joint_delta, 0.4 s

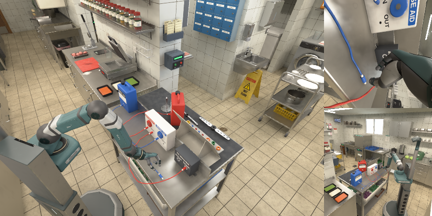R joints 67 55 110 -38 -51, 271 -549 72, -28 -55 -79, 87 -49 3, 18, tips 15 24 124, 16 70 126, 6 44 74. Torso joints 812. Base. Camera -339 -803 1138, 72 26 -64, 34 -94 1

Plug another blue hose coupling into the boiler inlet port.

R508531472497497499t500500500i500500500m500500500 B500500500
